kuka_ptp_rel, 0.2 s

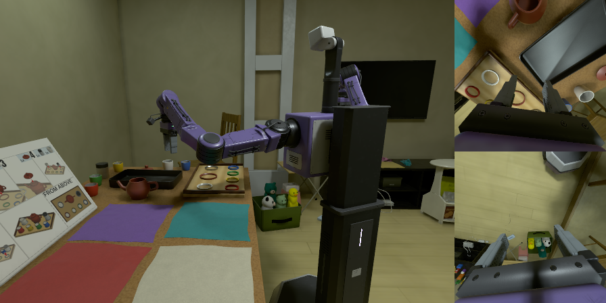R joints 151 0 -45 79 50 -97 -15, 474 -491 259, 0 0 -100, 0 100 0, 94. L joints 119 106 90 94 -21 -165 -13, 306 630 173, 0 -1 -100, 96 26 0, 53. Torso joints 675. Base. Camera -814 782 410, 91 -34 -22, -35 -94 -1

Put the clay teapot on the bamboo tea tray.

L: PTP_REL {A1 1.83, A2 2.84, A3 -0.99, A4 -1.76, A5 -3.42, A6 0.00, A7 -12.64}
L: GRIP(51.4)
